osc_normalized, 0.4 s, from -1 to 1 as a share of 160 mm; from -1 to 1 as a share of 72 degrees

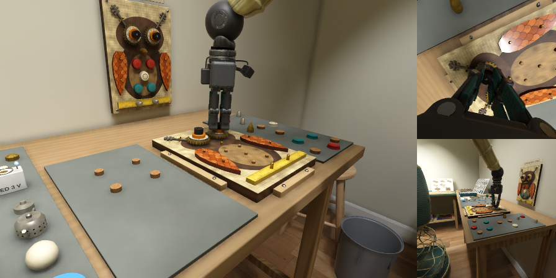R 708 -220 843, 0 1 -100, -78 62 0, 18. Camera 288 202 1008, 69 -64 -34, -67 -74 3

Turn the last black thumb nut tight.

[-0.003, 0.002, -0.008, 0.001, 0.000, 0.492, 0.49]
